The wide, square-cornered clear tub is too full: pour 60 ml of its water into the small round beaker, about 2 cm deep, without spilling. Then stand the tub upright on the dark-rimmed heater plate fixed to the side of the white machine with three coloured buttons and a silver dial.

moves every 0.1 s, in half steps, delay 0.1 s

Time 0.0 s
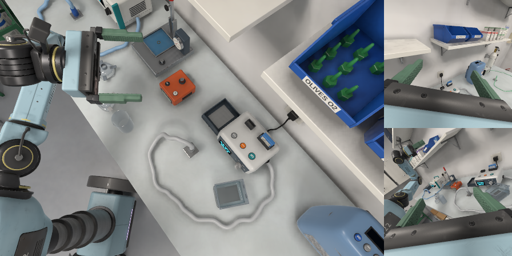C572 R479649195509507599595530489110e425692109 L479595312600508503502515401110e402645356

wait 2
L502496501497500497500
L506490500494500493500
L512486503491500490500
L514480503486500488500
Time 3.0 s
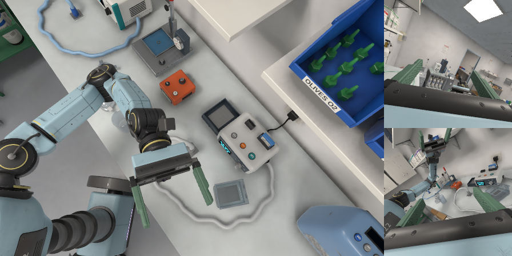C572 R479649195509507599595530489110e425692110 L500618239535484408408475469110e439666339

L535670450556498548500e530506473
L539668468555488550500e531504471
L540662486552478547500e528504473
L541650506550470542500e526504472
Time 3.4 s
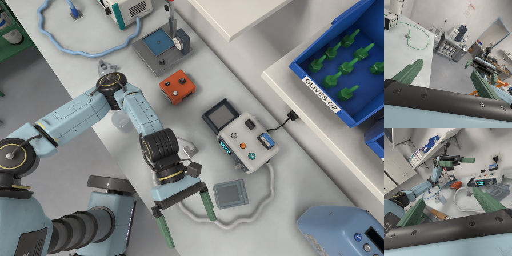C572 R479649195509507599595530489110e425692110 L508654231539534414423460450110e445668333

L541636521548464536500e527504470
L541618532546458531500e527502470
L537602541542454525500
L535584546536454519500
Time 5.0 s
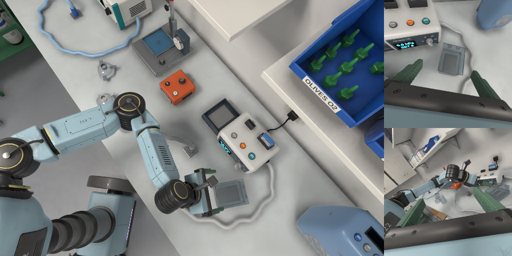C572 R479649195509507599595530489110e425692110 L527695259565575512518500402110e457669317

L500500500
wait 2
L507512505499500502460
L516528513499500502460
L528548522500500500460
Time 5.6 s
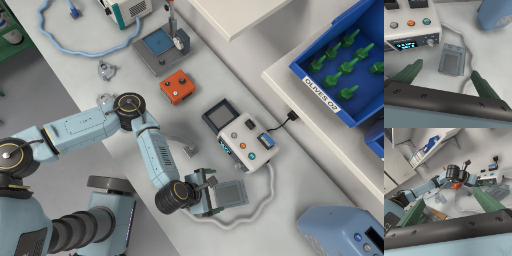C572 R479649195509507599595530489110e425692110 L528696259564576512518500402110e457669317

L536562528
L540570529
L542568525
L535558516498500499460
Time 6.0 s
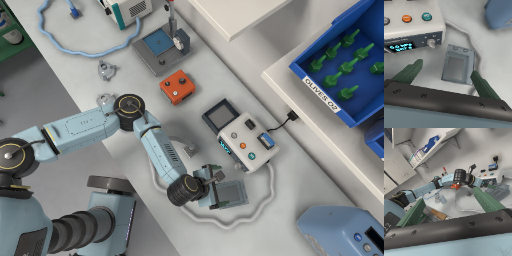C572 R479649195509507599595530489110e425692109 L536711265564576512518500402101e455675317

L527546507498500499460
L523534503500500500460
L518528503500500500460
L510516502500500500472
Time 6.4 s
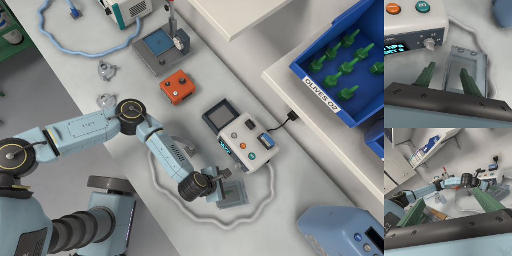C572 R479649195509507599595530489110e425692110 L542720267564576512518500402043e455678315

L504506501
hold
L500498500500500500478
hold
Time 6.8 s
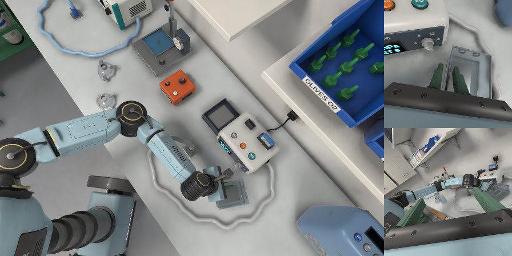C572 R479649195509507599595530489110e425692110 L543721267564576512518500402016e455678314

hold
hold
hold
hold
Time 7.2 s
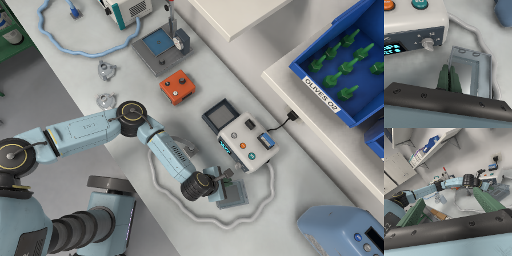C572 R479649195509507599595530489110e425692110 L543721267564576512518500402003e455678314

L500488500
L500472500
L499450502
L494432504e503466514
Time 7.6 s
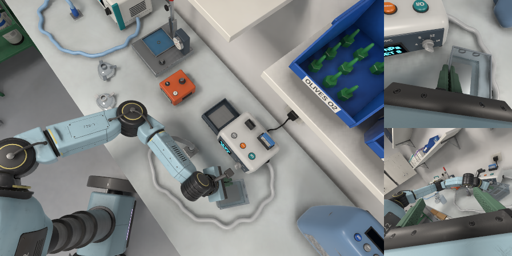C572 R479649195509507599595530489110e425692110 L543718267564576512518500402003e456676315

L488416514498506499500
L479408526498510499500
L470408537500514500500
L462414545500518500500
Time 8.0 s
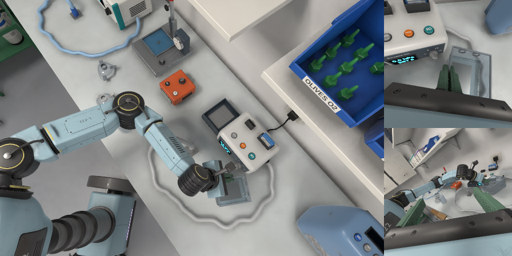C572 R479649195509507599595530489110e425692110 L540700271564576508513500401003e453667323

L449438557500524500500
L439464571498528499500
L432484578498530499500
L432494578501532498500
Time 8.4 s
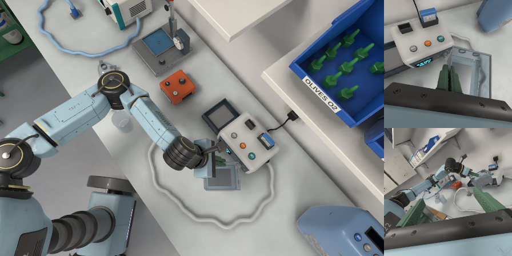C572 R479649195509507599595530489110e425692110 L529689284564576496495500400003e438662340

L431500576501532498500
L430500578500532500500
L428498579500532500500
L428498579500532500500
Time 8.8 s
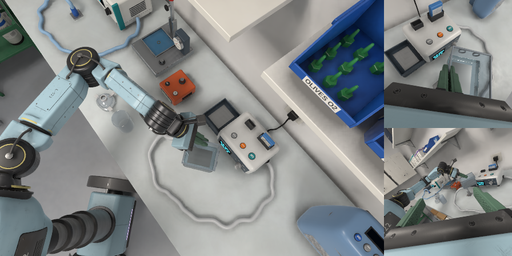C572 R479649195509507599595530489110e425692110 L514689301562576481471500404003e414654353

L428498577500534500500
L428498577500534500500
L428498579498532499500e411466507
L426498578498532499500
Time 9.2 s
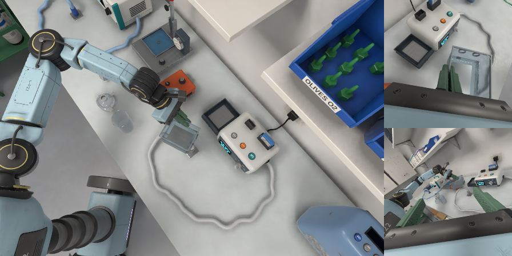C572 R479649195509507599595530489110e425692110 L498689318555576467448500414003e393645357

L424496577500534500500
L425496575502534501500
L424494571506532500500
L425496563513530499500
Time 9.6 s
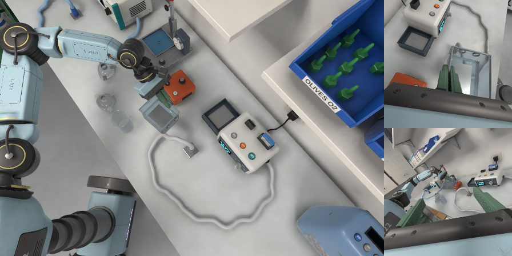C572 R479649195509507599595530489110e425692110 L482688334546576455429501430003e381642357

L432496552520528497500
L438494542527524496500
L442494537530522495500
L444492533527520496500
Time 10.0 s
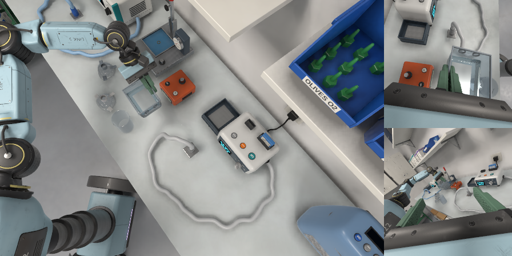C572 R479649195509507599595530489110e425692110 L468687345540582460417514446003e371639354

L451492532523518496500e463498490
L462494526519516497500
L473498519513510499500
L480498512509506499500
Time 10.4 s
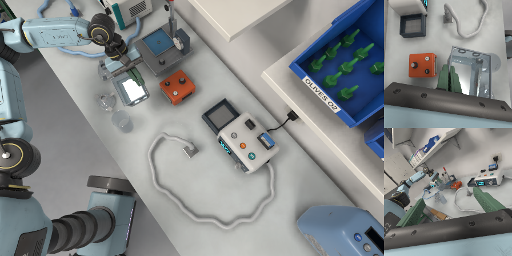C572 R479649195509507599595530489110e425692110 L459685351538587469411525461003e364638352

hold
hold
L500498500499500502500
hold
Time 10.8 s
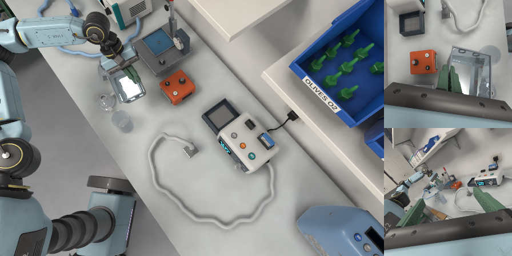C572 R479649195509507599595530489110e425692110 L457685352538588471411527463003e363638352

hold
hold
L496500490503500499500
L488502480507500499500
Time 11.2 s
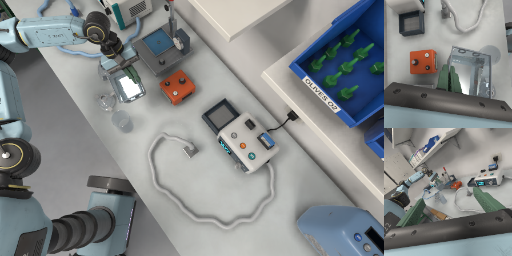C572 R479649195509507599595530489110e425692109 L457685352538588471411526463003e362637352

L483504472510500497500
L482504469510500497500
L483504472508500497500
L486502477507500499500
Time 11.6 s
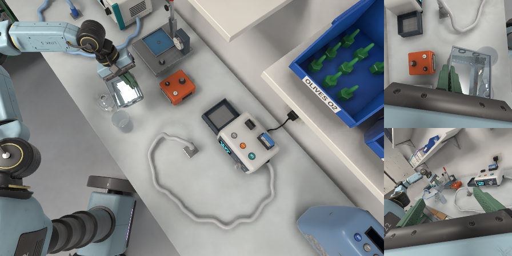C572 R479649195509507599595530489110e425692110 L454686346540589477412531465003e356635349

hold
L498498495
hold
hold
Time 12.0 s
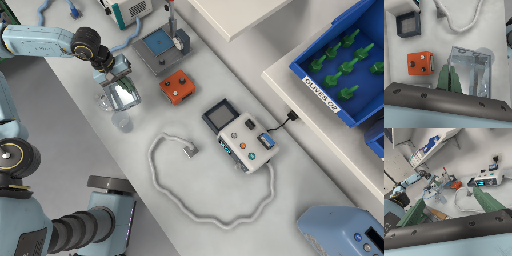C572 R479649195509507599595530489110e425692110 L452687344541589479412533466003e355635348

L498498499501502498500
L496494494510500497500
L494488487517500494500
L493488484517500494500
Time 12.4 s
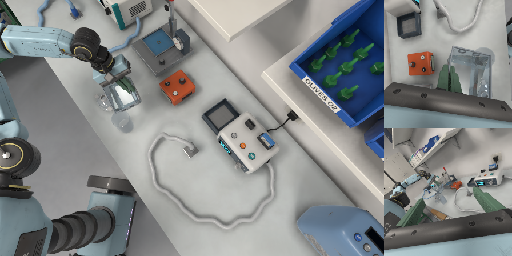C572 R479649195509507599595530489110e425692110 L452686343542589483412536468003e353633347

L494490487513500494500
L497494492510500497500
L498496495507500499500
hold
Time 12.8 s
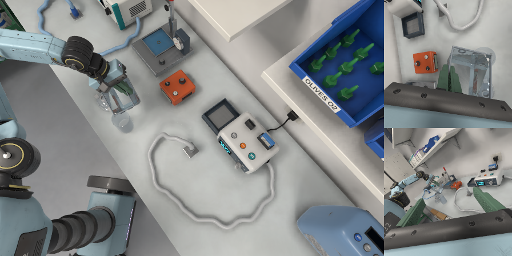C572 R479649195509507599595530489110e425692110 L451684341546588492414542472003e351632345

hold
hold
L500498500502500501500
L499498497
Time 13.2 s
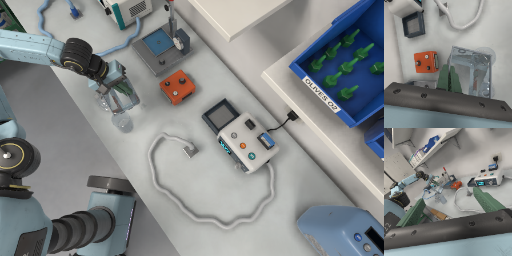C572 R479649195509507599595530489110e425692110 L451684341546588493414543472003e350632345

hold
hold
L500498500501500498500
hold
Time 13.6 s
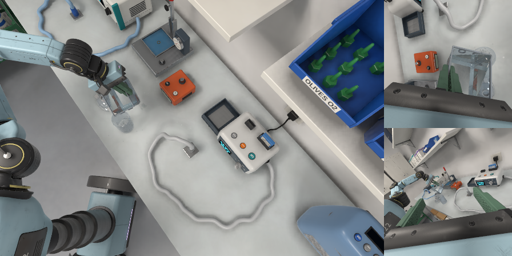C572 R479649195509507599595530489110e425692110 L451684340546588493414543472003e350631345

L498496499502500501500
hold
hold
L499500497500500500500
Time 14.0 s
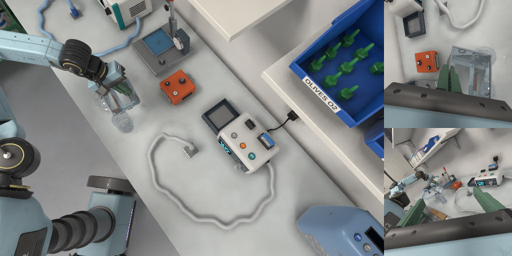C572 R479649195509507599595530489110e425692110 L451684340547588494414544473003e350631345

hold
hold
L498496499503500499500
hold
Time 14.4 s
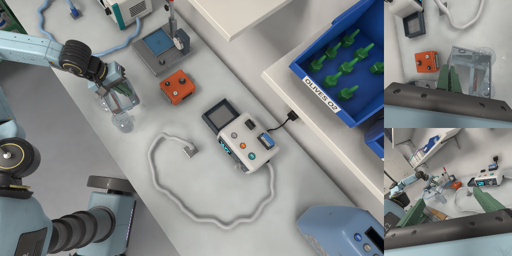C572 R479649195509507599595530489110e425692109 L451684340547588494414544473003e350631345

hold
hold
hold
hold
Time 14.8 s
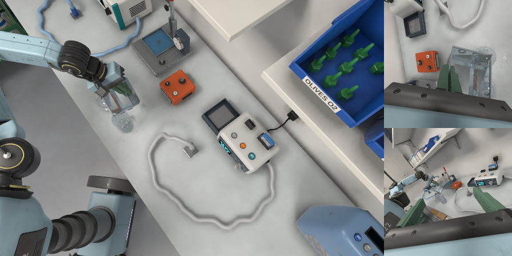C572 R479649195509507599595530489110e425692110 L451684340547588495415545473003e350631344

L499498497502500501500
hold
hold
L500498500500500500500
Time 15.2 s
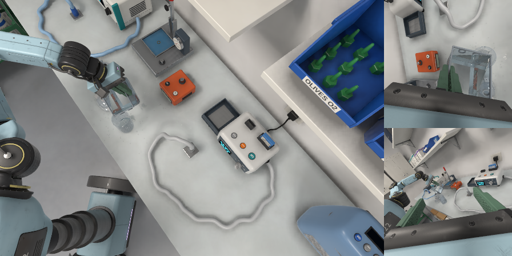C572 R479649195509507599595530489110e425692110 L451684340547588496414545474003e350631344

hold
L498498499503500499500
L499498497
hold
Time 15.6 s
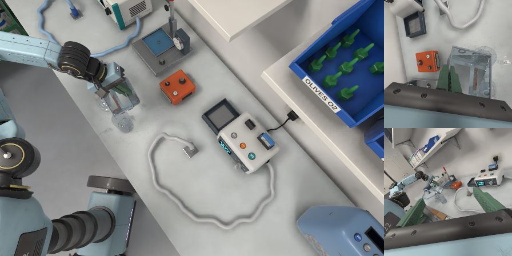C572 R479649195509507599595530489110e425692110 L451684340548588497415546474003e349631344

hold
hold
hold
L498498499502500501500
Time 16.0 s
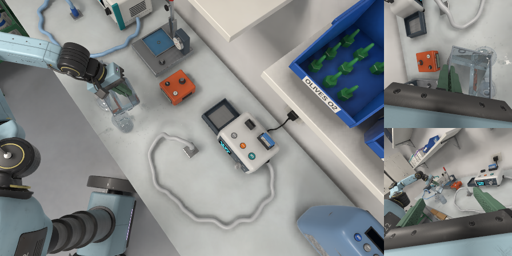C572 R479649195509507599595530489110e425692110 L451684340548588497415546474003e349631344

hold
L499498497
L499498497501500498500
hold
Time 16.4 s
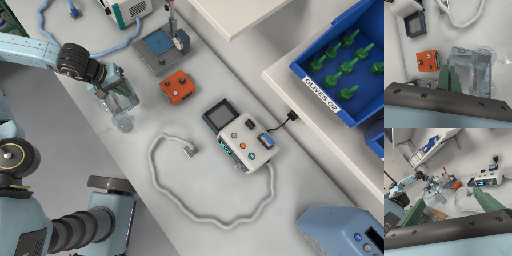C572 R479649195509507599595530489110e425692110 L451684339548588498415546475003e349630344

hold
L500498500502500501500
hold
hold
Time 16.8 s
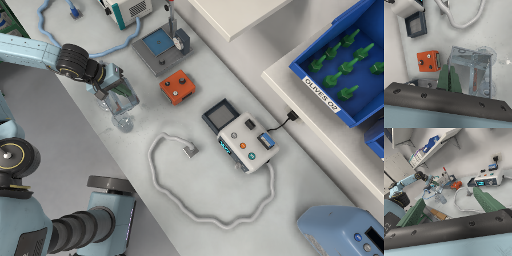C572 R479649195509507599595530489110e425692110 L451684339549587499415547475003e349630344

L499498497
hold
hold
hold
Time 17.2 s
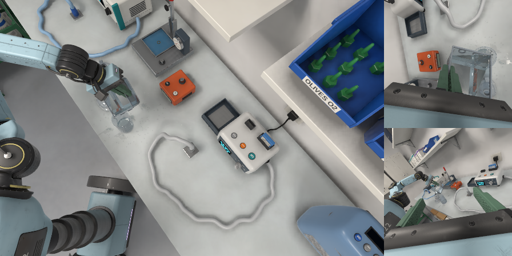C572 R479649195509507599595530489110e425692110 L450683339549587499415547475003e349630344

hold
hold
hold
hold
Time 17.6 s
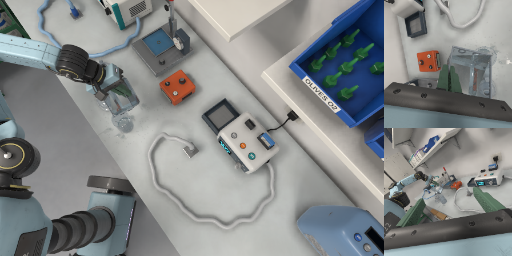C572 R479649195509507599595530489110e425692110 L450683339549587499415547475003e349630344

L499498502
L501502507492500503500
L504506512483500506500
L507508516477500508500
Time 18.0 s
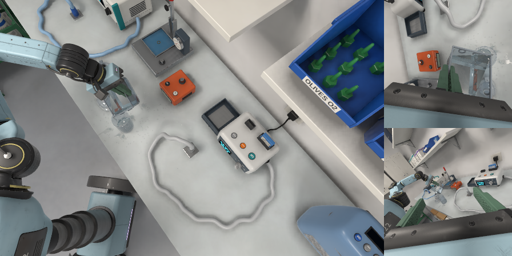C572 R479649195509507599595530489110e425692110 L451684340547588495414544473003e350631345

L506508517480500507500
L504504510488500504500
hold
hold
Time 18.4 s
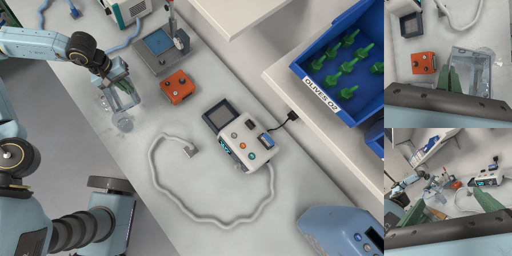C572 R479649195509507599595530489110e425692109 L452686343544589485413537468003e353633347

L501498503497500503500
L503496510492500503500
L500494517488498504500
L494492526484496507500
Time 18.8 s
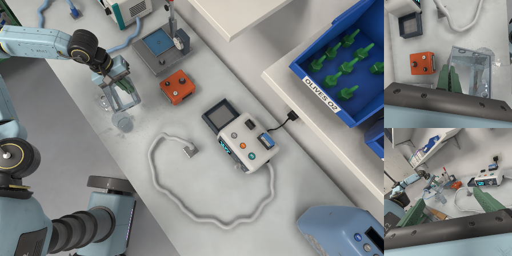C572 R479649195509507599595530489110e425692110 L452685344542589481412535467003e354634348

L475496540483486506500
L458502552486478503500
L451502553488478502500
L456502545492480503500
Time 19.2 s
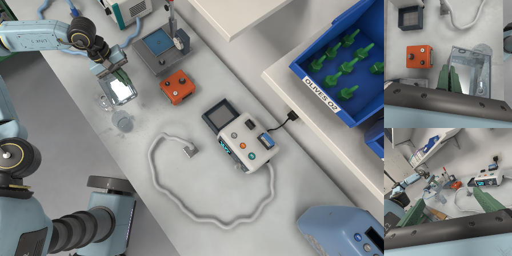C572 R479649195509507599595530489110e425692110 L446685353542588476416528454003e350635345

L470502533494484504500
L480502522495490502500e489510496
L489500511e493508497
Le498502499
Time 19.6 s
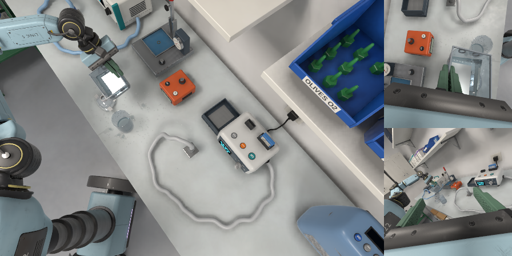C572 R479649195509507599595530489110e425692110 L440686360543587476421524444003e347636344

hold
hold
hold
hold
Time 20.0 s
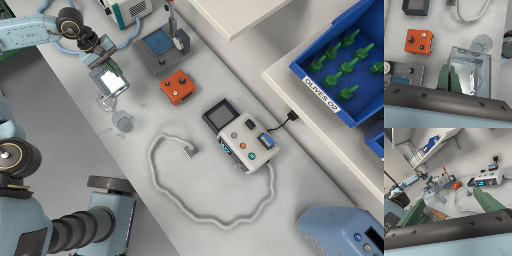C572 R479649195509507599595530489110e425692110 L440686360543587476420524444003e347636344

hold
hold
hold
hold
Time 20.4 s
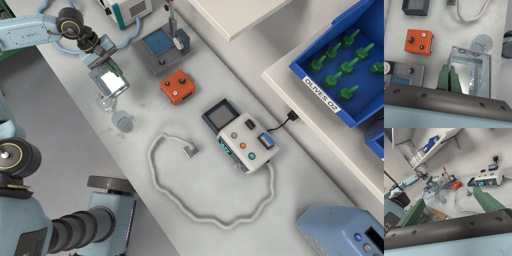C572 R479649195509507599595530489110e425692110 L440686360543587476420524444003e347636344

hold
hold
hold
hold
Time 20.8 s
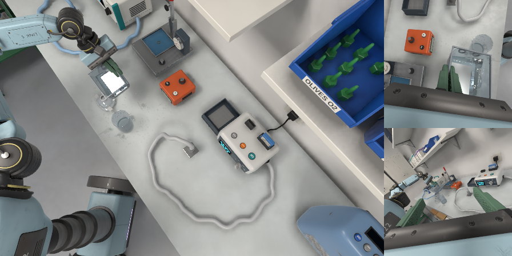C572 R479649195509507599595530489110e425692110 L440686360543587476420524444003e347636344

hold
hold
hold
hold
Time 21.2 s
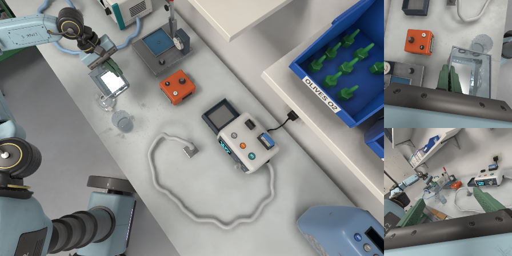C572 R479649195509507599595530489110e425692110 L440686360543587476420524444003e347636344

hold
hold
hold
hold
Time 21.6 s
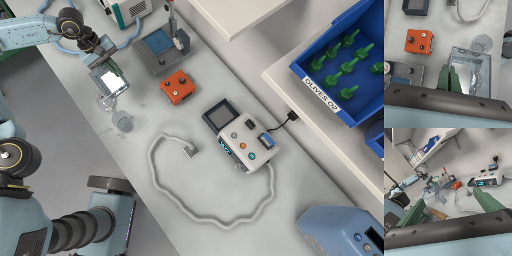C572 R479649195509507599595530489110e425692110 L440686360543587476420524444003e347636344

hold
hold
hold
hold
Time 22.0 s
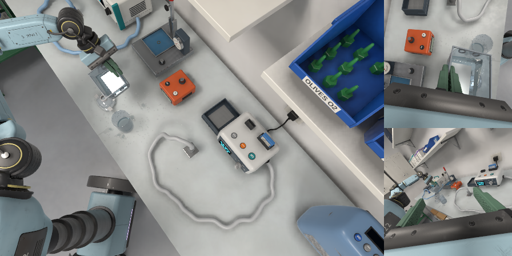C572 R479649195509507599595530489110e425692110 L440686360543587476420524444003e347636344

hold
hold
hold
hold
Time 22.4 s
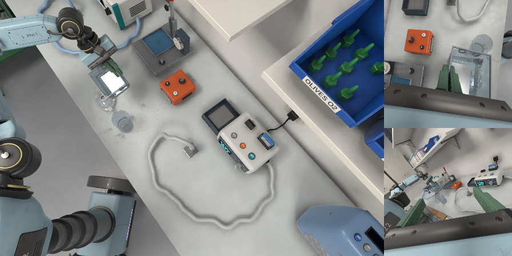C572 R479649195509507599595530489110e425692110 L440686360543587476420524444003e347636344

hold
hold
hold
hold
